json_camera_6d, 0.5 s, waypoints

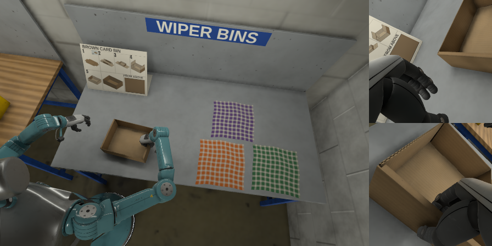R -210 136 1173, 7 48 88, -96 -21 19, 5, tips 16 38 123, 22 57 124, 5 59 124. L -568 22 1101, -8 40 91, -70 63 -34, 36, tips 15 -21 124, 22 -72 126, 4 -73 125. Base. Camera 1978, 5 -44 -90
{"right": {"position": [-0.210, 0.136, 1.173], "rotation": [-0.271, 0.855, -0.442, -0.960, -0.206, 0.191], "gripper": 0.005, "thumb": [0.016, 0.038, 0.123], "index": [0.022, 0.057, 0.124], "middle": [0.005, 0.059, 0.124]}, "left": {"position": [-0.568, 0.022, 1.101], "rotation": [0.714, 0.661, -0.230, -0.696, 0.632, -0.341], "gripper": 0.036, "thumb": [0.015, -0.021, 0.124], "index": [0.022, -0.072, 0.126], "middle": [0.004, -0.073, 0.125]}, "base": [0.000, 0.000, 0.000]}

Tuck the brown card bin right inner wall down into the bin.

{"right": {"position": [-0.122, 0.150, 1.170], "rotation": [-0.235, 0.866, -0.442, -0.969, -0.173, 0.177], "gripper": 0.000, "thumb": [0.018, 0.051, 0.119], "index": [0.020, 0.050, 0.121], "middle": [0.005, 0.055, 0.122]}, "left": {"position": [-0.602, 0.023, 1.099], "rotation": [0.929, 0.354, -0.103, -0.363, 0.829, -0.426], "gripper": 0.036, "thumb": [0.015, -0.022, 0.124], "index": [0.021, -0.072, 0.126], "middle": [0.004, -0.073, 0.125]}, "base": [0.000, 0.000, 0.000]}
